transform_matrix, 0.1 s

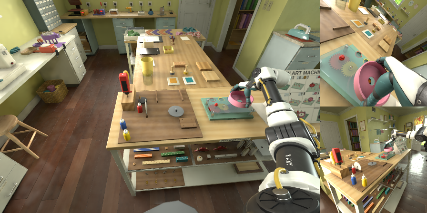R 463 -698 104, 1 0 -100, 99 -15 1, 96, tips 17 -22 117, 21 111 121, 4 111 124, -12 109 121, -28 103 103. Base. Head -23 42. Camera 75 -40 617, 67 -28 -69, -39 -92 0
matrix: 0.155 0.988 0.014 0.463 0.988 -0.155 -0.002 -0.698 0.001 0.014 -1.000 0.104; gripper: 0.096; thumb: 0.017 -0.022 0.117; index: 0.021 0.111 0.121; middle: 0.004 0.111 0.124; ring: -0.012 0.109 0.121; little: -0.028 0.103 0.103
base: 0.000 0.000 0.000
head: -0.399 0.740

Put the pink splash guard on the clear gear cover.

matrix: 0.155 0.988 0.014 0.462 0.988 -0.155 -0.002 -0.697 0.000 0.014 -1.000 0.105; thumb: 0.013 -0.019 0.119; index: 0.020 0.100 0.125; middle: 0.006 0.101 0.126; ring: -0.011 0.102 0.122; little: -0.028 0.104 0.103
base: 0.000 0.000 -0.001
